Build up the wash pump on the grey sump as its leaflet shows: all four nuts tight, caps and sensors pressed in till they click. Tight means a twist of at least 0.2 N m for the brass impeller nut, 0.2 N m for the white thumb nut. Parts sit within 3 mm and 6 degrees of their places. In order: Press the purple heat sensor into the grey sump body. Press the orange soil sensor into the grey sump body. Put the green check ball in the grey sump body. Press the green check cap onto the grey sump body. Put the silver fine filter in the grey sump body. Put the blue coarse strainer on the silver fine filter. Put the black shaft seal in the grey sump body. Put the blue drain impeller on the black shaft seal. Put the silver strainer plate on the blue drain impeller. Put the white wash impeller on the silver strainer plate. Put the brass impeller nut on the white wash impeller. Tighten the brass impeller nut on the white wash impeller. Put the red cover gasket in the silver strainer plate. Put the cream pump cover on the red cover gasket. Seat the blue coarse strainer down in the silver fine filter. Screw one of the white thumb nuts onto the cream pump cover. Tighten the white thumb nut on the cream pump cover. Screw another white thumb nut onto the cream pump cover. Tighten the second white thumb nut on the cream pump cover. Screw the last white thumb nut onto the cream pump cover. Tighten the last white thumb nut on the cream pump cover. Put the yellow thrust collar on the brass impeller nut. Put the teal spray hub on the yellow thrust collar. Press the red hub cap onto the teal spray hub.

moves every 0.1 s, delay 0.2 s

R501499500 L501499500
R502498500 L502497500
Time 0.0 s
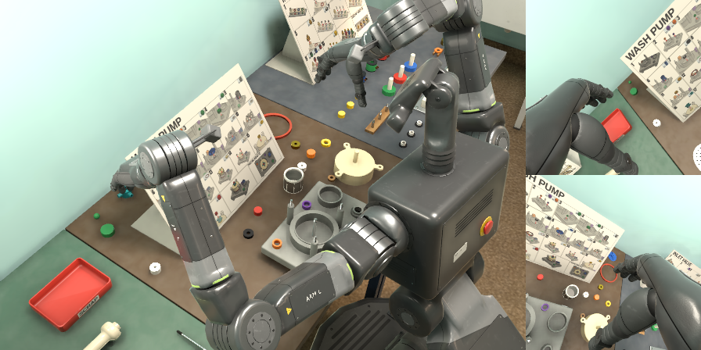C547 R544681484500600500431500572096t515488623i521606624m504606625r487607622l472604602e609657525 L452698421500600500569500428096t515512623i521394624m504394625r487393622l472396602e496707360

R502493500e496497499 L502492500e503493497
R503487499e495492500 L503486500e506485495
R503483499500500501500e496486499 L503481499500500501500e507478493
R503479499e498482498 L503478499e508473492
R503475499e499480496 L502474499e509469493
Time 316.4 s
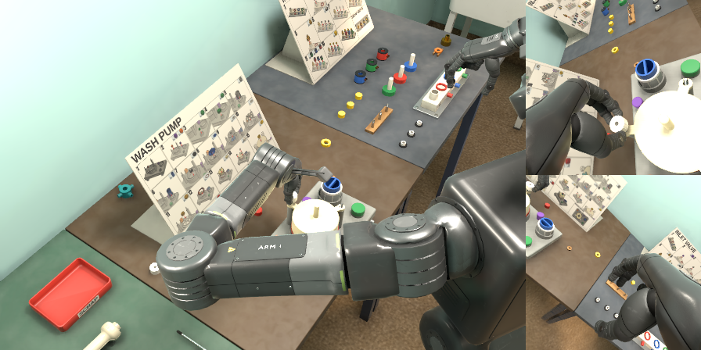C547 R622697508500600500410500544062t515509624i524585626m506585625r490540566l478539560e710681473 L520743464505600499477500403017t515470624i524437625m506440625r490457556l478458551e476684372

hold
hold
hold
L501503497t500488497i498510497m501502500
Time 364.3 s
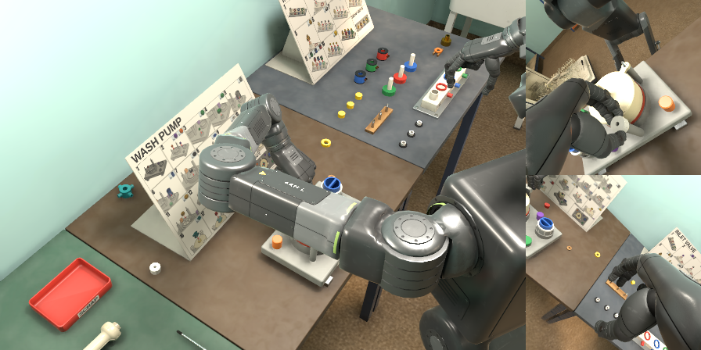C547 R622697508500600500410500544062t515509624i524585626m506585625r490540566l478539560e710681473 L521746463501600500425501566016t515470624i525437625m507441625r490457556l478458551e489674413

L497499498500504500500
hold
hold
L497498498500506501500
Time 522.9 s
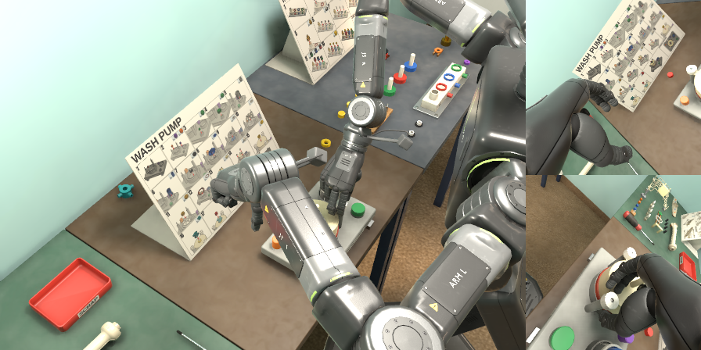C547 R550746460499600500466500406033t515523624i523571625m506571625r490541565l479539559e567637531 L496697414500600500550500414062t515492624i524415625m507415625r490459566l478461560e542656323

R501498501500444499500e486514484
R501499501501445500500e486530494
R501500501500446500500e486539497
R501500501500445500500e486544495
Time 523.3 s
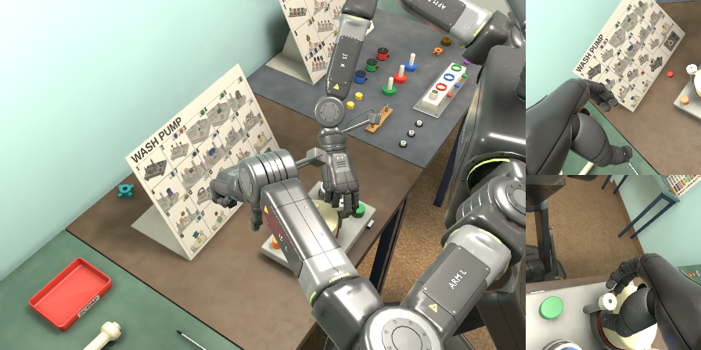C547 R550746460500600499543499410033t515523624i523571625m506571625r490541566l479539559e562641524 L495697413500600500550500414062t515492624i524415625m507415625r490459566l478461560e542656323

R501500500500444500500e486546489
R501500499501448500500t500501500i500498500m500498500e487545484
R501499499501464500500t500504500i500496500m500495500e492531488
R501499499500484500500i500496500
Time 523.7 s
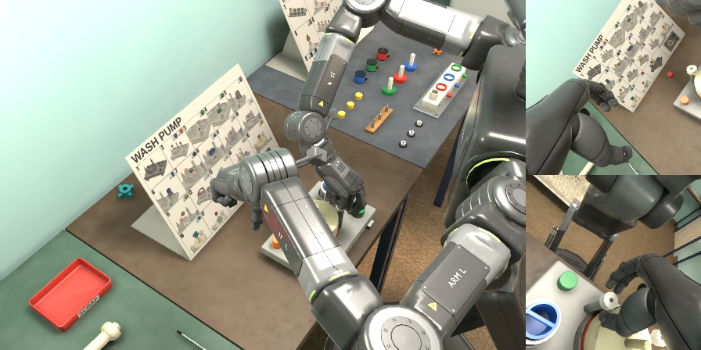C547 R550746461500600499594500465033t515523624i523571625m506571625r490541566l479539559e556659521 L495697414500600500550500413062t515492624i524415625m507415625r490459566l478461560e542656323

R501499500500497500500t500504500i500496500m500495500
Rt500503500i500496500m500495500
R502499500t500503500i500496500m500495500
Rt500503500i500495500m500495500
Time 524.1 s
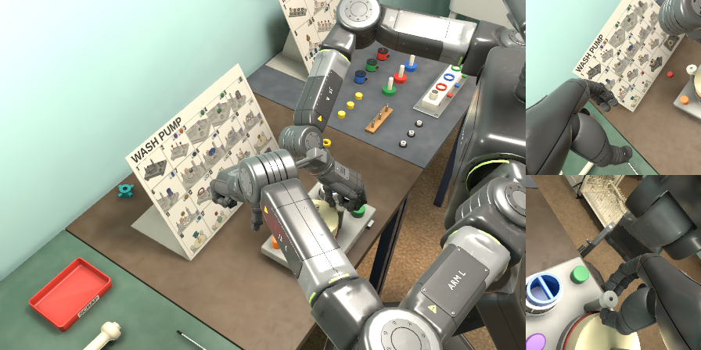C547 R550746460500600500599500488023t515527624i523566625m506565625r490541566l479539559e556662519 L496697414500600500550500413062t515492624i524415625m507415625r490459566l478461560e542656323

Rt500501500i500499500m500499500
Rt501506499i500498499m500498499r500500499l500500499
R501499500500510500500t501511497i499496498m500496498r500500497l501500497
R501499500500530500500t501513496i499495498m500495497
R501499501500547500500t501513496i499493498m500494497r500500497l501501497
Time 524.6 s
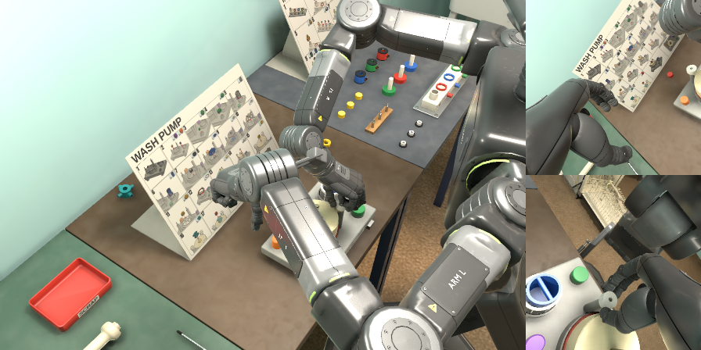C547 R550746460500600500599500487020t515528624i524564625m506562625r490541565l479539559e556662520 L495697414500600500550500413062t515492624i524415625m507415625r490459566l478461560e542656323

R502499501500554500500t501512497m499494498r500500497l501500497
R502499501500556501500l500500498
R502499501499555501500r500500497l500500498
R502499500499554500500
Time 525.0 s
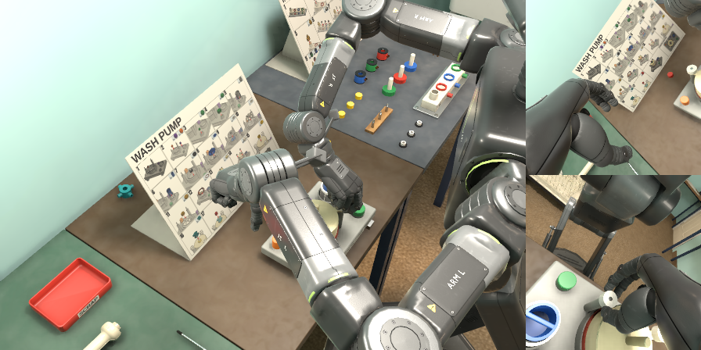C547 R550746460500600501571500430018t514529624i524563625m506561625r490540561l479539555e564660535 L495697414500600500550500413062t515492624i524415625m507415625r490459566l478461560e542656323

R502499500499551500500t503513497r500501497l500501498
R502499500500546500500
R502499500500531500500
R502499500500517500500i499495499r500501498l500501499
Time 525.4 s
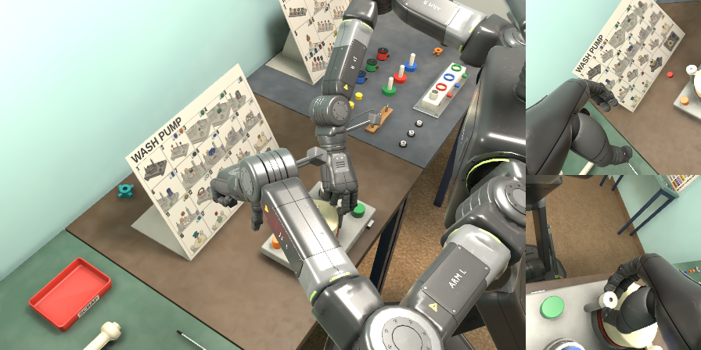C547 R550746460500600500505500400018t514529624i524562625m506561625r490541558l479540553e568645537 L496697414500600500550500414062t515492624i524415625m507415625r490459566l478461560e542656323

R502499500500509500500
R502499500500508501500
R502499499499507501500t504514496m500496498r499501499l500501499
R502499499499507500500e498495494
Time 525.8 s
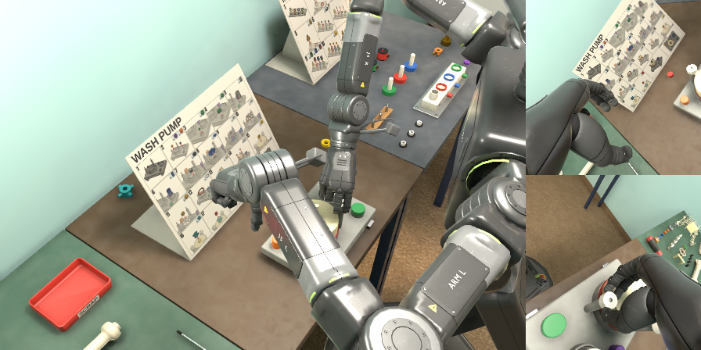C547 R550746460501600500479500402018t514529624i524562625m506561625r490542556l478541551e567637530 L495697414500600500550500414062t515492624i524415625m507415625r490459566l478461560e542656323

R502499500500507500500e499499499
R502500500501508500500
R502500500501508500500e499497496
R502499499501507500500
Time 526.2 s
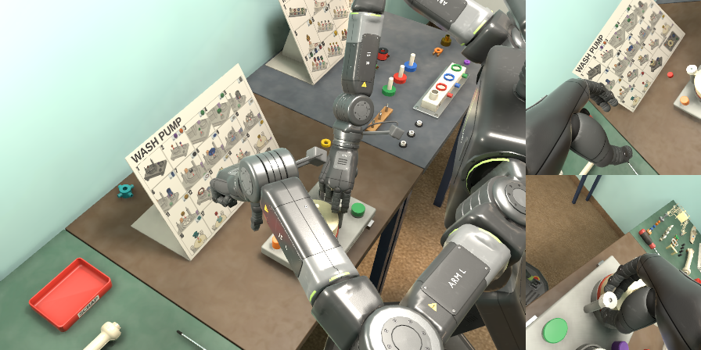C547 R550746460500600499468499405018t514529624i524562625m506561625r490543556l478542551e566635528 L495697414500600500550500413062t515492624i524415625m507415625r490459566l478461560e542655323

R502499499500507501500e500500500
R503499500500507501500
R502499500500507500500
R502499499500514500500e498501498
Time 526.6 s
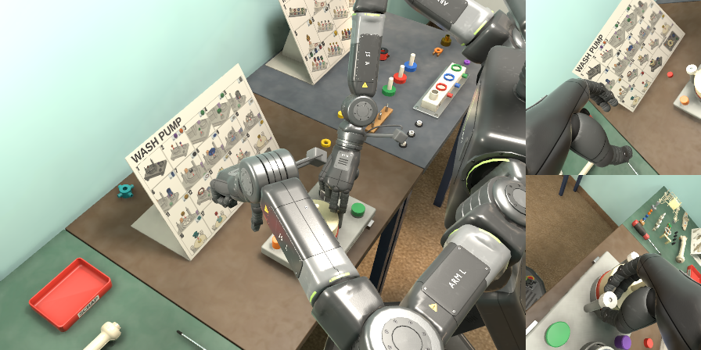C547 R550746460500600499458499409018t514529624i524562625m506561625r490543556l478542551e566635528 L496697414500600500550500414062t515492624i524415625m507415625r490459566l478461560e542656323

R502499498500532500500e497513505
R502499498500547500500e495533514
R502499499501554500500m500497499e491548514
R502499500501555500500t505515496
